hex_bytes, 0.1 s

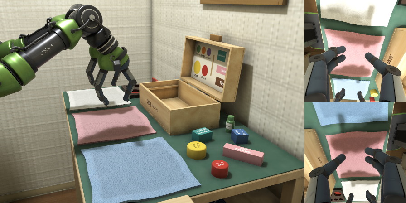R -111 276 797, 1 100 0, -94 1 -34, 45, tips 0 -32 145, 12 30 147, -12 30 147. L -169 276 958, 0 100 0, 94 0 34, 45, tips 0 32 145, 12 -30 147, -12 -30 147. Base. Camera 397, 0 34 94, 100 0 0

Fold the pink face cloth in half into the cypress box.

7FD80083D800800800A388008008008008008008008008007FC7FD840800800800A44800800800800800800800800800800800800
